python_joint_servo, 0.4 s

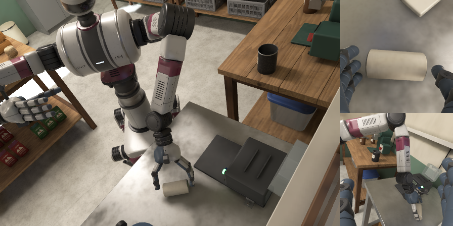R joints 120 57 77 103 6 -57 -13, 481 -87 1259, -18 98 -7, 92 20 35, 126, tips 0 -75 145, 23 74 147, 0 74 147, -23 74 147. L joints 131 19 23 106 43 29 28, 666 207 905, 64 -1 -77, -2 -100 0, 108, tips 0 64 145, 23 -62 147, 0 -62 147, -23 -62 147. Torso joints 192. Camera 1073 341 1718, -67 -11 -74, 10 97 -23
right.servo_j([2.092, 1.003, 1.344, 1.792, 0.105, -0.992, -0.234])
right.gripper.move(0.126)
right.move_thumb(0.000, -0.075, 0.145)
right.move_index(0.023, 0.074, 0.147)
right.move_middle(0.000, 0.074, 0.147)
right.move_ring(-0.023, 0.074, 0.147)
left.servo_j([2.286, 0.335, 0.393, 1.857, 0.759, 0.510, 0.489])
left.gripper.move(0.108)
left.move_thumb(0.000, 0.064, 0.145)
left.move_index(0.023, -0.062, 0.147)
left.move_middle(0.000, -0.062, 0.147)
left.move_ring(-0.023, -0.062, 0.147)
torso.move(0.192)

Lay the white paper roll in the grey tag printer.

right.servo_j([2.091, 1.002, 1.344, 1.791, 0.106, -0.993, -0.235])
left.servo_j([2.246, 0.332, 0.399, 1.817, 0.743, 0.505, 0.492])
